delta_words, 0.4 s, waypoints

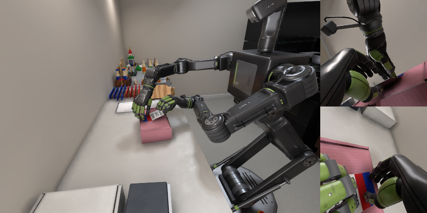R -99 385 687, -8 100 0, -47 -4 -88, 28, tips 15 25 125, 21 68 126, 4 68 125, -12 69 122, -28 71 109. L -16 367 713, -81 47 -35, 42 89 19, 26, tips 15 -26 124, 21 -66 126, 4 -66 125, -12 -66 121, -28 -69 109. Base. Camera 1312, -2 44 90, 100 5 0

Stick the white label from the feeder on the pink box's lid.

R right 1 down 13 away 2 tipaway 0 close 2t500501500i500500500m500500500l500500500 L right 14 away 2 close 2t499497500i500499501m500500500r500500500l500500500 B500500500
